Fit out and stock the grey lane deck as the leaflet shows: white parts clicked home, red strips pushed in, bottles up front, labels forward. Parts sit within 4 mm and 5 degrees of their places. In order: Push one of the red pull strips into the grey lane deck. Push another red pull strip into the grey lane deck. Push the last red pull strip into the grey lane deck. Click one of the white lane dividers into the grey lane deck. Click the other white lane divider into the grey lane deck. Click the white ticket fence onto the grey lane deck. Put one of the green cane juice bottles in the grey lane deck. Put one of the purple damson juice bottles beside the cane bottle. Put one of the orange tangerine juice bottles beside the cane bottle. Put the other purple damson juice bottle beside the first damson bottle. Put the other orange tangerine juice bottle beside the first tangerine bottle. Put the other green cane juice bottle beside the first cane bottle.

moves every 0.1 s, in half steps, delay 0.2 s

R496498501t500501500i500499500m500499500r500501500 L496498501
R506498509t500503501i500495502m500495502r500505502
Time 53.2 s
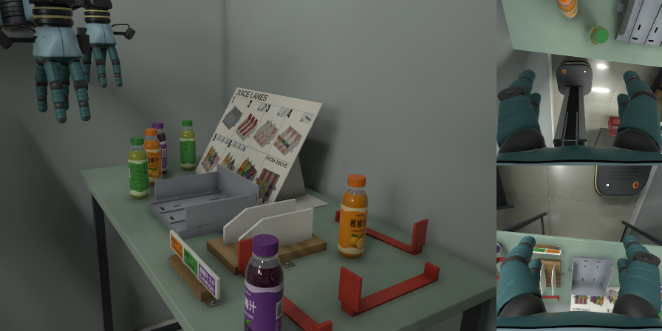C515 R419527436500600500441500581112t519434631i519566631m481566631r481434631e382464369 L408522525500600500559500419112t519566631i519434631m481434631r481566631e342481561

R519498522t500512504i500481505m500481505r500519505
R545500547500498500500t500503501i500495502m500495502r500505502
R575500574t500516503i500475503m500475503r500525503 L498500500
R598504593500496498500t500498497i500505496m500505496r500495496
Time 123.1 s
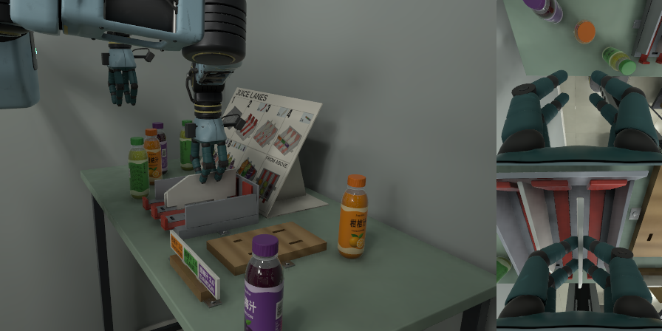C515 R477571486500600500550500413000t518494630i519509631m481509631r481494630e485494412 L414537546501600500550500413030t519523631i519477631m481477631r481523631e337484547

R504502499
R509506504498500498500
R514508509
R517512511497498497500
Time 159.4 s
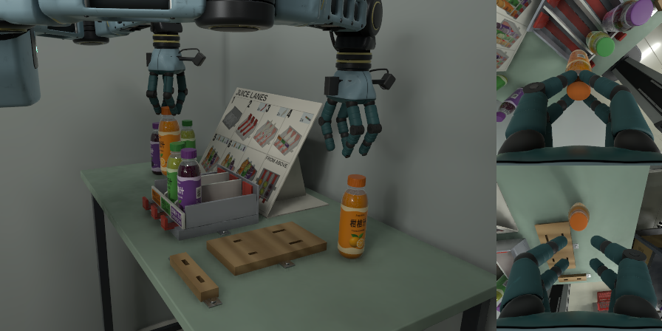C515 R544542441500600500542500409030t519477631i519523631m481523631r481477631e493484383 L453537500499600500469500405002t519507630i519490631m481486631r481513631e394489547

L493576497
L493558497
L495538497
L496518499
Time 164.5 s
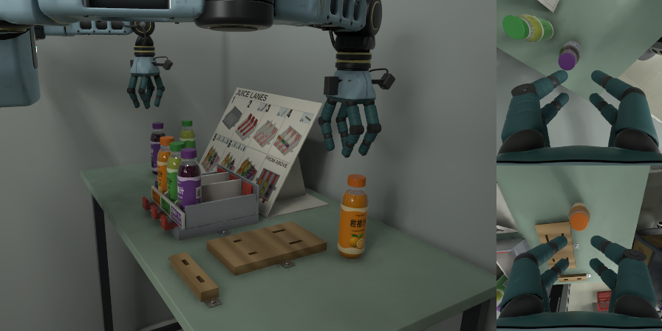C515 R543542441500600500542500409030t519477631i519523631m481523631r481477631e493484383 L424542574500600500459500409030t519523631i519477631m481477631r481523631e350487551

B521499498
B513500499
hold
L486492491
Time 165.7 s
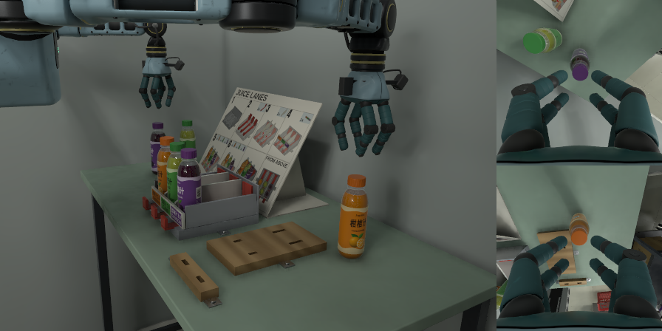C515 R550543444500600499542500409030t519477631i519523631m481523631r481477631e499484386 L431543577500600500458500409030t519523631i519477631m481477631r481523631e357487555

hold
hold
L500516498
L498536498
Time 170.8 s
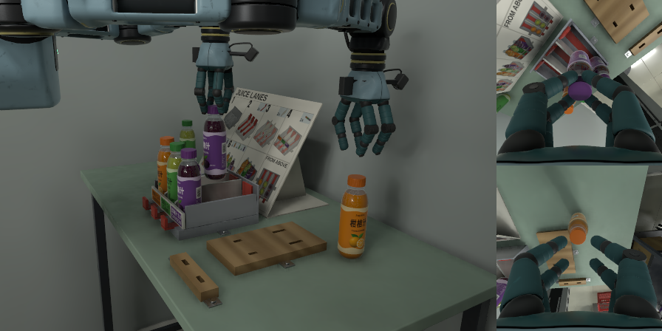C515 R550543443500600500542500409030t519477631i519523631m481523631r481477631e499484385 L481532483499600501473500404004t519511630i519490630m481488631r481514631e425489532

hold
hold
hold
hold
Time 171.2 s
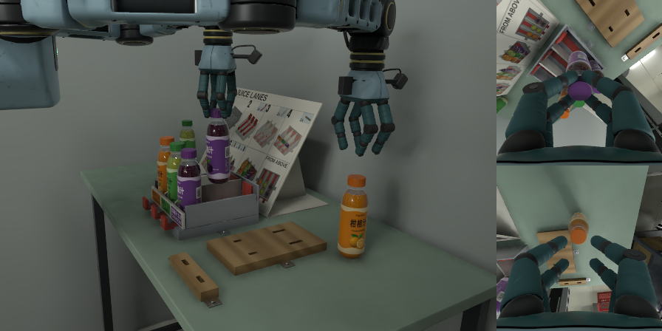C515 R550542444500600500542500409030t519477631i519523631m481523631r481477631e499484385 L483533479500600500473500404004t519511630i519490630m481488631r481514631e427489530

hold
hold
L495496503
hold
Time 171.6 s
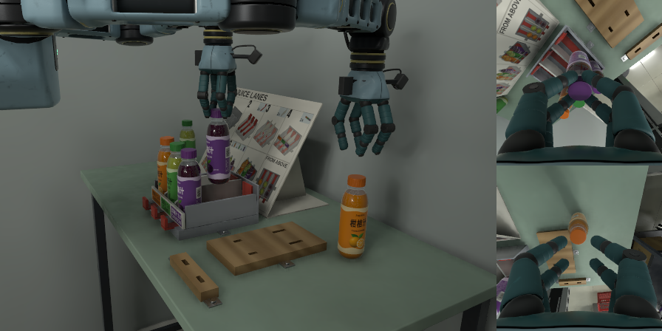C515 R550542443500600500542500409030t519477631i519523631m481523631r481477631e499484385 L483533479500600500473500404004t519511630i519490630m481488631r481514631e427489530

hold
hold
hold
R498516500 L494516499
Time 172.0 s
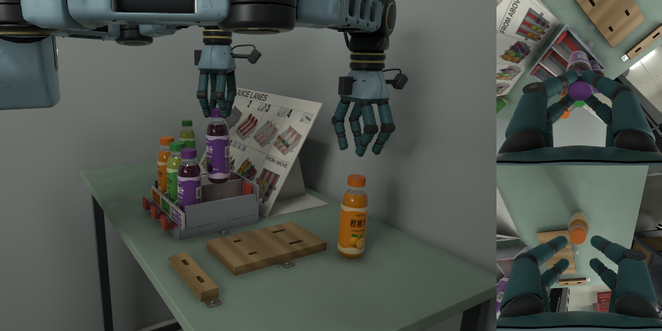C515 R550542443500600500542500409030t519477631i519523631m481523631r481477631e499484385 L483533479500600500473500404004t519511630i519490630m481488631r481514631e427489530

R500538500 L491534498498500502500
R498566502 L487558497
R498580502t500501500i500499500m500499500r500501500 L487572497497500503500
R496572501t500504499i500494498m500494498r500506499 L485580495
R496554501t500503500i500498500m500497500r500503500 L487576495
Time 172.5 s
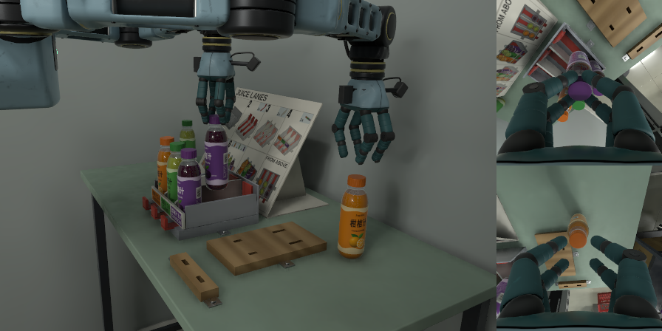C515 R550546443500600500542500409030t519477631i519523631m481523631r481477631e499487386 L482537479499600500473500404004t519511630i519490630m481488631r481514631e426491530

R496530501t500503499i500495499m500495499r500505499 L489560496
Rt500500501i500501500m500501500r500500501 L491538498
R496502499i500501500m500501500r500499500 L494518499t499497499i501504499m501508497r501490496
Rt500499500
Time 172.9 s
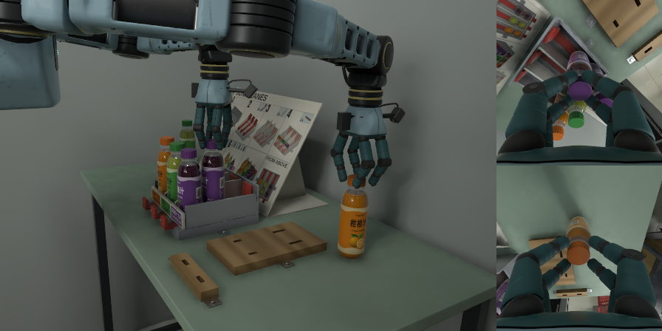C515 R551558444500600500542500409023t519480631i519520631m481519631r481480631e499491388 L480551478498600499473498404004t519511630i519490630m481488631r481514631e425497531

Rr500499500
hold
Li501505498m501508497r501490496
hold
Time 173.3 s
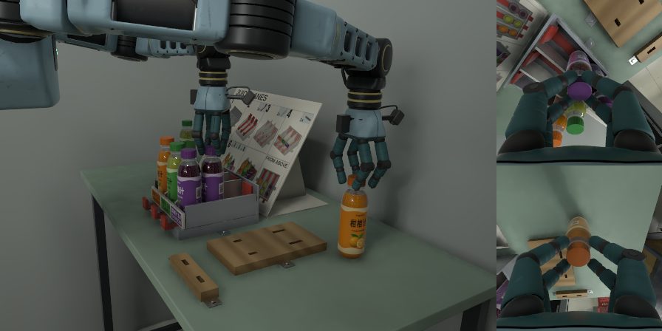C515 R550559444500600500542500409024t519480631i519520631m481520631r481480631e499492388 L480554478498600499473498404004t519510630i519490630m481488631r481514631e424498531

R496496501t500501500i500498500m500498500r500503500 L498502500t500499499i500503499m500504498r500495498
R494494501t500505499i500493498m500493498r500508498 L498500500t500501500i500499500m500501500r500501500
R494494501500500502500t500504500i500496500m500496500r500505500 L498498500t500502500i500498500m500498500r500502500
Rt500504501i500497501m500497501r500504501 Lt500504500i500495500m500496500r500504500
Rt500503501i500498501m500498501r500503501 L498498500t500505500i500495500m500495500r500504500
Rt500504501i500497501m500497501r500504501
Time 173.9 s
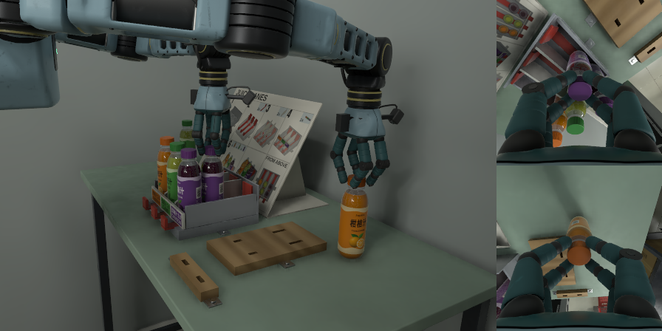C515 R550558444500600500542500409016t519483630i519516630m481516630r481485630e499491388 L480554478498600499473498404007t519512630i519489630m481486631r481516631e424498531

Rt500506500i500495500m500496500r500506500 Lr500501500
Rt500501500i500499500m500499500r500502500 L496498501t500502500i500497500r500499500
Rt500504498i500495498m500495498r500506497 Lr500499500
Rt500506497i500491496m500491496r500510495
L498498500t500503500i500496500m500497500r500503500
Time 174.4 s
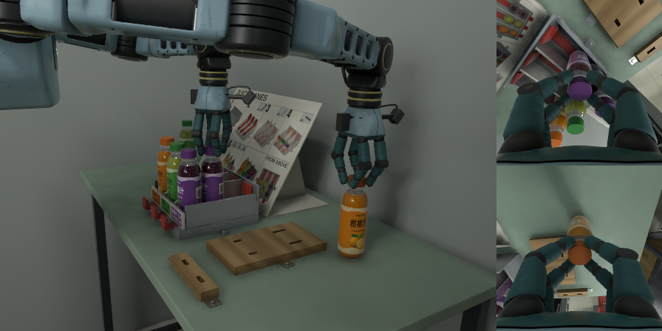C515 R550558444499600500542500409011t519487632i519515632m481514631r481487632e499491388 L480553478498600499473498404017t519517630i519484631m481482631r481519631e425498531

Rt500506498i500490497m500491497 L498494500t500503501
Ri500491497r500509497 L498484500t500505501i500495501m500496500r500504500
L496466501m500497500r500503500
L494450511500498500500
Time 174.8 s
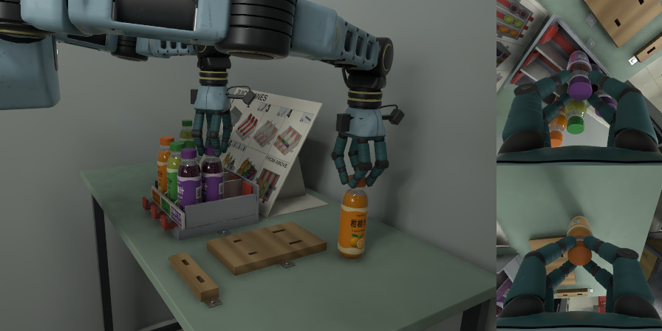C515 R550559444499600500542500409008t519489631i519513631m481512630r481489631e499491388 L480553478498600499473498404023t519520631i519480631m481480631r481520631e424498531

L490436529500494500500i500499500
R496492501 L481436562500480500500
R496484501 L472442598502460500500
R497466503 L464458625502436502500
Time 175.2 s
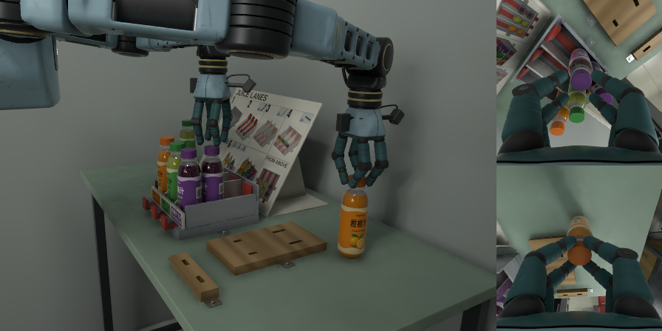C515 R550559444499600500542500409008t519489631i519513631m481512631r481489631e499491388 L480546480498600498474498403030t519523631i519477631m481477631r481523631e424495532

R493444506 L460470638502416502500
R481420518 L458480638502404502500
R463396537 L460486636502398502500
R439392560500502500500 L462492633502398502500
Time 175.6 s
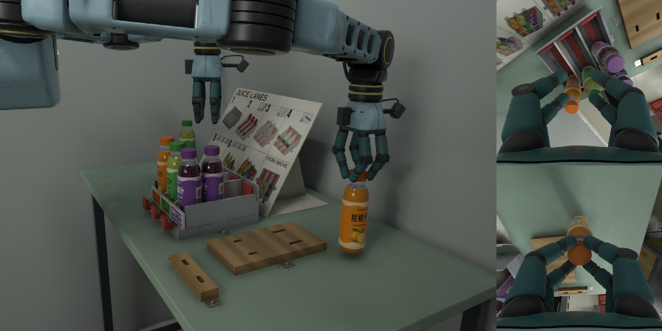C515 R550555444499600500542500409008t519489631i519513631m481512631r481489631e499490387 L475538498499600499505499400030t519523631i519477631m481477631r481523631e413492543

R418402583500508500500 L462494633502396502500
R401424599500524500500e494464546 L462496633502396502500
R388444606500546500500e492468557 L462498633502396502500
R382462606500568502500 L463500633502398502500
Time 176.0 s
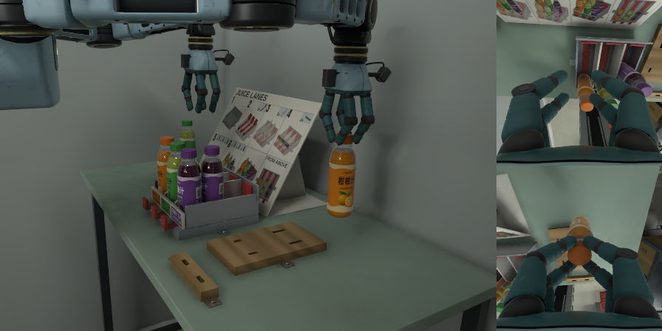C515 R542538453500600500541500409008t519489631i519513631m481512631r481489631e499483389 L469536520499600499560499420030t519523631i519477631m481477631r481523631e399491551

R375474603500582502500 L463500631502398502500
R372484599500590502500 L463502631502398502500
R369490596500594502500 L463502629504398499500
R365494593500596502500 L463504631504398499500
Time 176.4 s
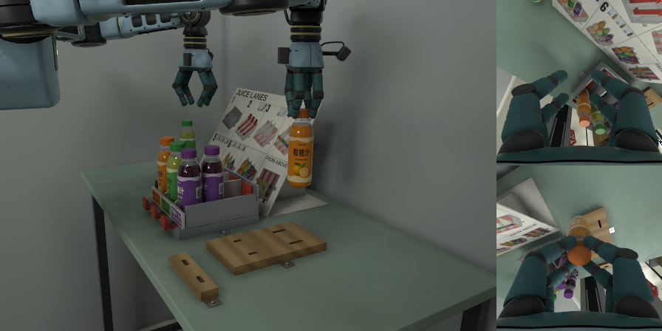C515 R524531471500600500508500400008t519489631i519513631m481512631r481489631e498478398 L463536543499600498595500469030t519523631i519477631m481477631r481523631e388491555

R364496589500596502500 L462506635504398499500
R361498584500590502500 L462510635502408502500
R360500580500580502500 L462516635502426502500
R360502573500560502500 L466520618502448502500
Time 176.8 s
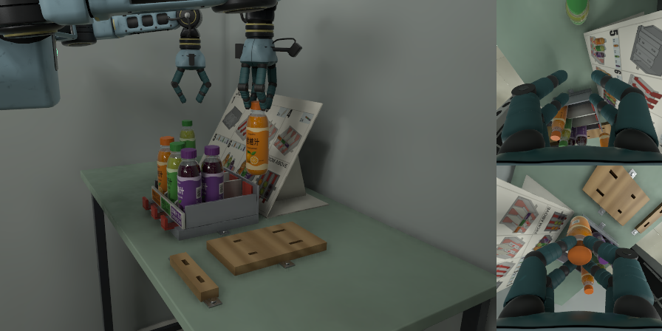C515 R504530486500600500461500408008t519489631i519513631m481512631r481489631e494477411 L458537563500600499598500521030t519523631i519477631m481477631r481523631e381490556

R361504567500536502500 L474526588504470499500
R377508555 L485522552504486499500
R404510539 L493514522
R439510521
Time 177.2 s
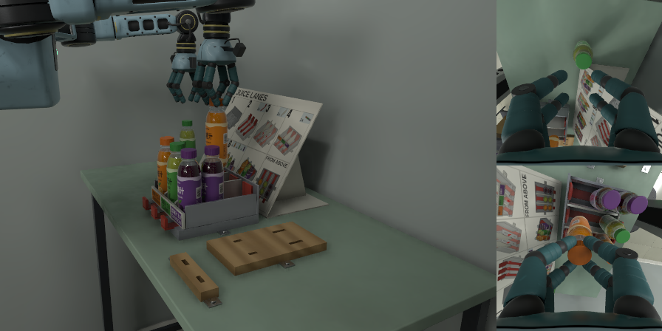C515 R478530501500600500424500434008t519489631i519513631m481512631r481489631e486476425 L452540587500600498579501561030t519523631i519477631m481477631r481523631e382491556

R471506506
R490502500
hold
hold
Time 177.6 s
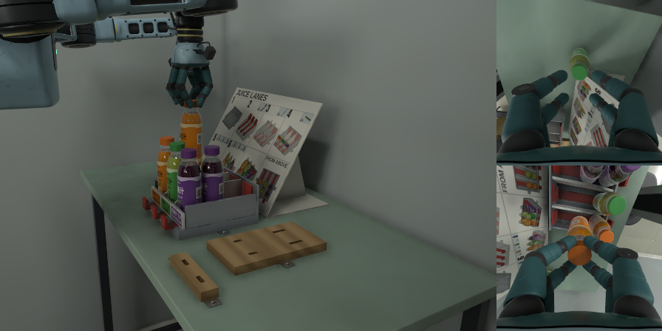C515 R465532507500600500423499436008t519489631i519513631m481512631r481489631e481477432 L451542591500600499578500562030t519523631i519477631m481477631r481523631e382491556

hold
hold
hold
R501496494 L501498494
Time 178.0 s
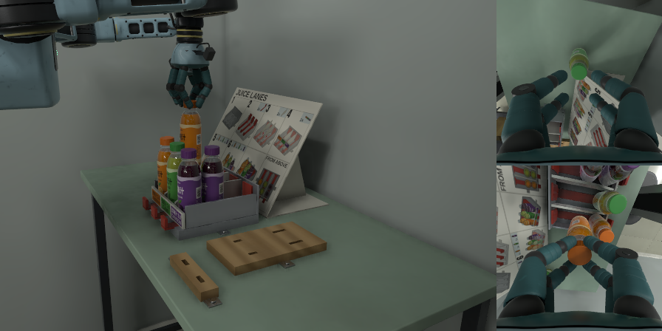C515 R465532507499600500423499436008t519489631i519513631m481512631r481489631e481477432 L451542591500600500578500562030t519523631i519477631m481477631r481523631e382491556

L500496492
R501496494 L500496492
hold
L499498496
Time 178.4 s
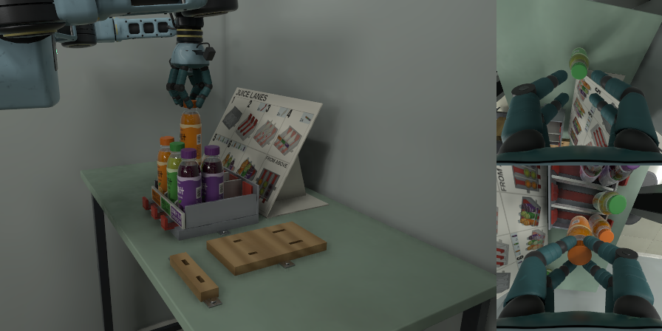C515 R465532507499600500423499436008t519489631i519513631m481512631r481489631e481477432 L451542590500600500578500562030t519523631i519477631m481477631r481523631e382491556

hold
R499498496
hold
R499512496 L499510496
R499530494 L500528498
R497554495502502498500 L498556498
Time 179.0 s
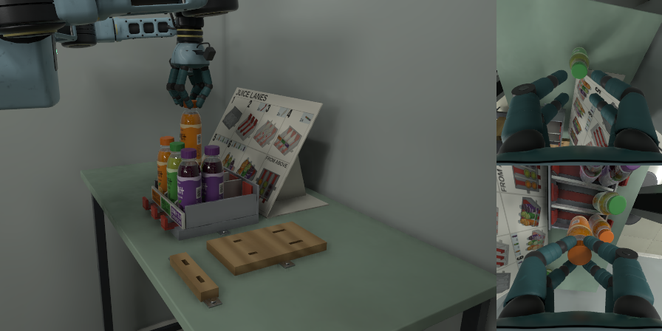C515 R465532507499600500423499436008t519489631i519513631m481512631r481489631e481477432 L451542590500600500578500562030t519523631i519477631m481477631r481523631e382491556

R496570493 L498576498t500497500i500503500m500503500r500498500
R492580493 L498578498t500497499i500505499m500504499r500496499
R492580492 L497562497t500498500i500502500m500501500r500499500
R492566492 L499536496m500501500r500499500
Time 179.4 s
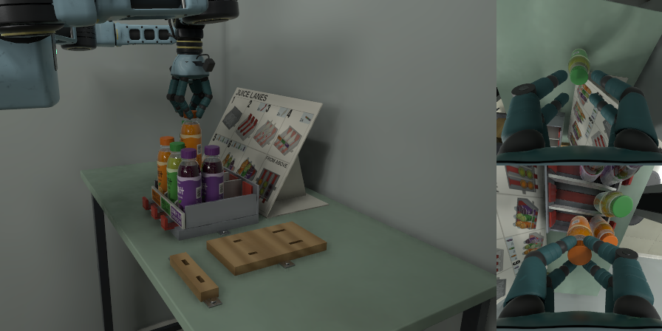C515 R465540507500600500423500436008t519489631i519513631m481512631r481489631e482480432 L451550590500600500578501562029t519523631i519477631m481477631r481523631e382494556

R494546493
R495524495
hold
L497498497
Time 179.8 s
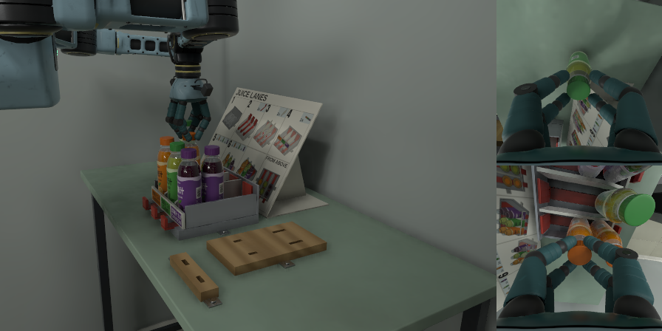C515 R464552506500600500423500437008t519489631i519513631m481512631r481489631e482486432 L451559590500600500578500562025t519521631i519480631m481479631r481521631e383497555

R499502496
hold
hold
Rm500493497 L500498498t500499500i500501500m500501500
R499500496t500501499i500496498m500497498r500503498 Lt500495499i500506499m500506499r500495499
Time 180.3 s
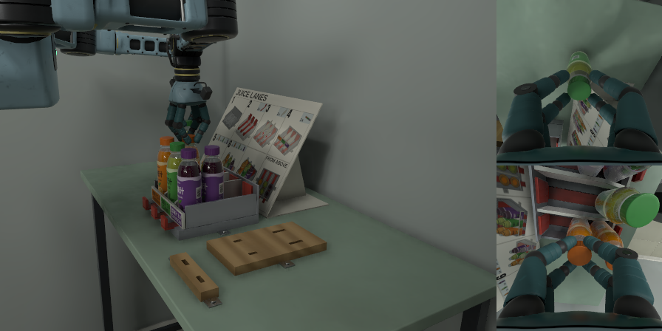C515 R464553506500600501423501437008t519489631i519513631m481511631r481489631e482487432 L451559590500600500578500562025t519521631i519480631m481480631r481521631e383497555

R499498496t500495500i500502500m500504500r500496500 Lt500495500i500505500m500504500r500496500
Rt499493500i500505500m500507501r500493500 Lt500495500i500505500m500504500
Rt499493500i500506500m500507501r500493500 Lt500496500i500504500m500504500r500497500
Rt499495501m500506501r500493500 Lt500495500i500505500m500504500r500496501
Rt500498500i500502500m500503500r500497500 Lt500495500i500505500m500505500
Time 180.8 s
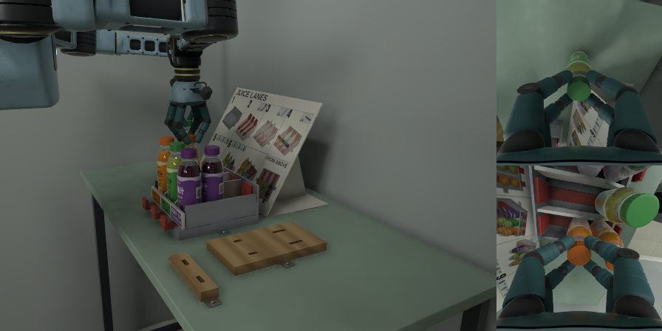C515 R464553506500600501423501437014t519485631i519515631m481514630r481486631e482487432 L451559590500600500578500562015t519516631i519484631m481484631r481517631e383497555

Rm500501500 Lt500495500i500505500m500499500r500499500
Rt500501500r500501500 Lt500499499i500502499m500503499r500498499
Lt500496498i500506497m500508497r500493497
Lm500508497
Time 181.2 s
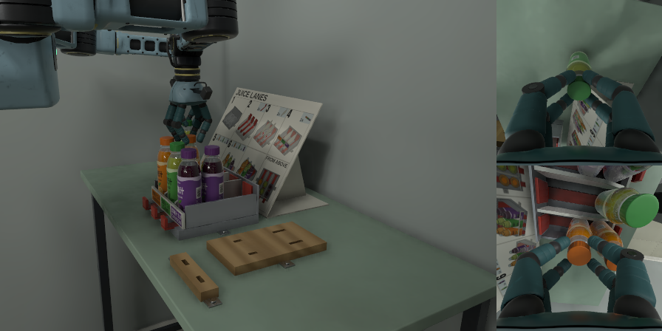C515 R464553506500600501423501437022t518481631i519519631m481519631r481481631e482487432 L451559590500600500578500562006t519511632i519488631m481485632r481515631e383497555

Rt500498500i500502500m500502500r500498500
R499496496
R499492496t500496500i500504500m500504500r500496500
R499476496
R501460494
R507446476
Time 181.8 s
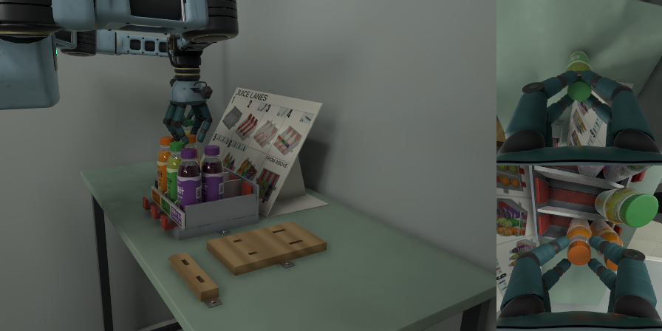C515 R464553506500600501423501437026t518479631i519521631m481521631r481479631e482486432 L451559590500600500578500562004t519510631i519490630m481486631r481514631e383497555

R516440451 L499496496
R532448411 L499488496
R543456378 L499478496
R552470354 L501454494502502500500
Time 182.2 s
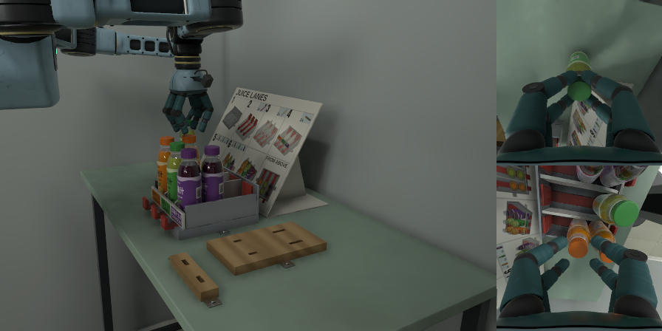C515 R465545503501600501423501437030t518477631i519523631m481523631r481477631e484482428 L451559590500600500578500562004t519510631i519490630m481486631r481514631e383497555

R556476344 L502428491502506500500
R555484341 L510394481500522500500i500505498m500507498r500493498
R556488343 L516374472500538500500t499496498i500506497m500508497r500492497e517454502
R556492343 L528374459500556500500i500507497m500509497r500491497
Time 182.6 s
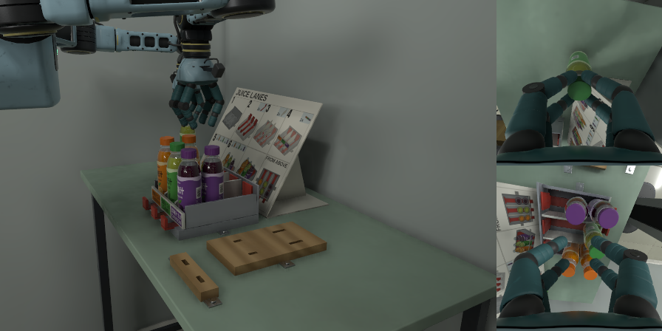C515 R473539482501600502423502437030t518477631i519523631m481523631r481477631e496478407 L451553590500600500579500561004t519510631i519490630m481487631r481514631e382495556

R556494343 L536390451500566500500
R555498341 L544410439500576500500
R556498343 L551422432500584500500
R554500345496500501500 L554434421500588500500
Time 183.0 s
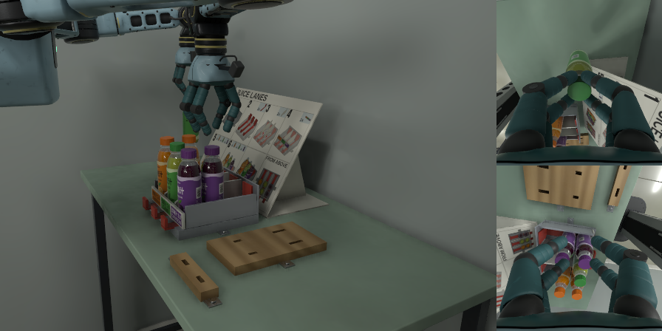C515 R482537456501600502423502437030t518477631i519523631m481523631r481477631e499478380 L455533585500600500593500537003t519510630i519490630m481487631r481514631e384488556

R552500352 L559444413500592500500
R541500378 L563454404500596500500
R530500412 L566460398500600500500
R516500450 L566470391500602500500
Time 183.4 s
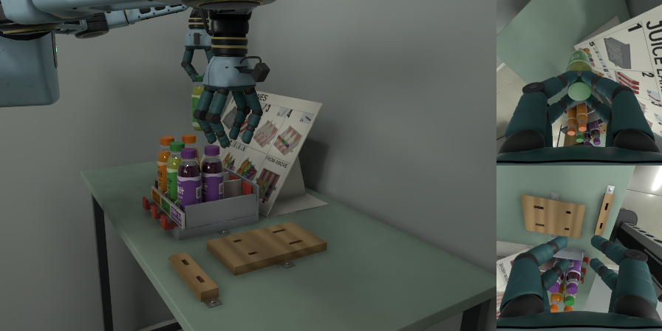C515 R492537430500600502423501437030t518477631i519523631m481523631r481477631e491480352 L465522572500600500599500487003t519510630i519490630m481487631r481514631e392484554

L568478389500604500500
L563486384500604500500
L558492381500604500500
L549496379498604500500
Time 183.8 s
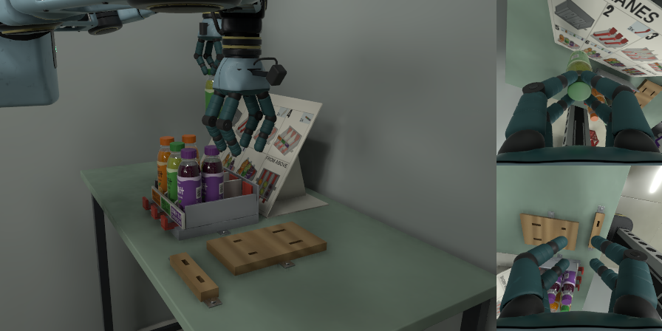C515 R496537419500600501423500437030t518477631i519523631m481523631r481477631e484482343 L476516555500600501575500434003t519510630i519490630m481487631r481514631e402482550

L543498380498600500500
L534502382498596498500e546488465
L524504386500592498500e536484470
L511506393500586498500e531488473
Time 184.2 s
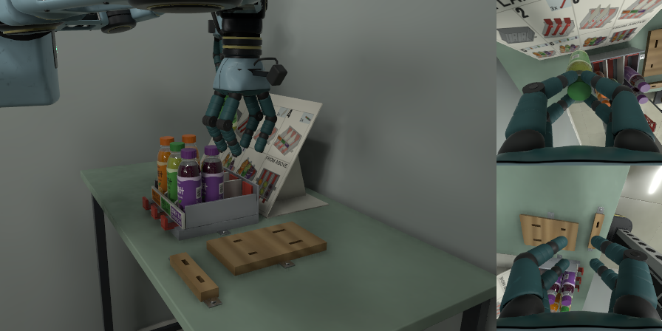C515 R496537419500600500423500437030t518477631i519523631m481523631r481477631e484482343 L486516534499600500523501403003t519509630i519490630m481487631r481514631e413481544

Re503498503 L501508400500582500500e524498476
L488510406498576500500
L475512413498570500500
L457520417498566500500
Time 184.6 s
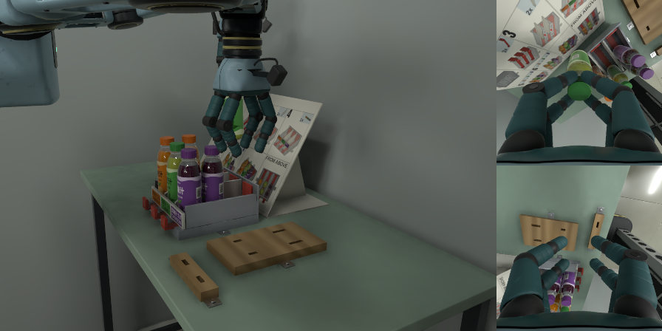C515 R496537418500600500423500437030t518477631i519523631m481523631r481477631e484482343 L490517518500600501477501403003t519509630i519490630m481487631r481514631e418479539

L444526420498562500500
L431542429498554500500
L425558439498542500500
L438564458498528500500
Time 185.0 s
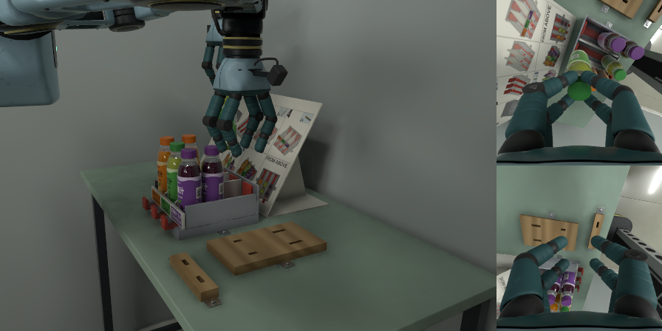C515 R496537418500600500423500437030t518477631i519523631m481523631r481477631e484481343 L486520503500600501439501421003t519509630i519490630m481487631r481514631e419481538

L458560476
L478540493498506502500
hold
hold
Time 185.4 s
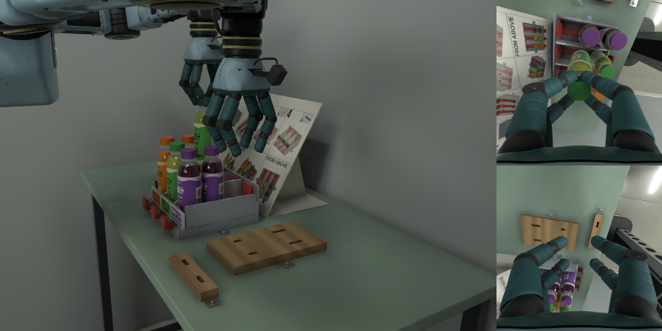C515 R496537418500600500423500437030t518477631i519523631m481523631r481477631e484481343 L474531492501600501421501438003t519509630i519490630m481487631r481514631e416486541

hold
hold
hold
hold
